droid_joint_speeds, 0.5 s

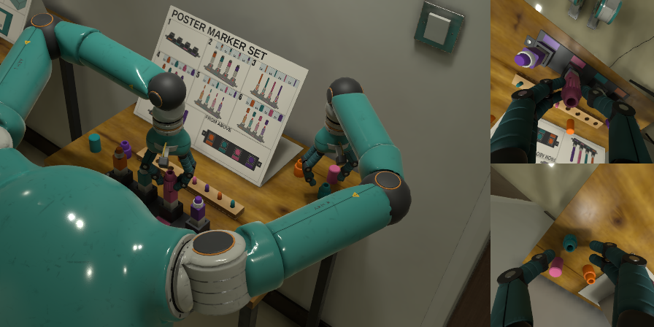R joints 107 61 -71 76 91 -89 -86, 620 -235 73, 1 1 -100, -58 82 0, 51, tips 0 -35 145, 12 34 146, -12 34 147. L joints 120 51 -75 123 -82 88 -149, 383 39 116, 1 -1 -100, -38 92 -1, 21, tips 0 20 145, 12 -18 146, -12 -18 147. Torso joints 358. Base. Camera -436 -502 1069, 67 30 -67, 47 -88 7

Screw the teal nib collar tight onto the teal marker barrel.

[0.00, 0.00, 0.00, 0.00, 0.00, 0.00, 0.00, 0.59, 0.000, 0.000, 0.000, 0.000, 0.000, 0.000, 0.000, 0.000, 0.000, -0.02, -0.01, 0.02, 0.00, -0.01, 0.03, -0.39, 0.95, 0.000, 0.003, 0.001, 0.000, -0.002, 0.001, 0.000, 0.000, 0.000, 0.000, 0.000, 0.000, 0.000]
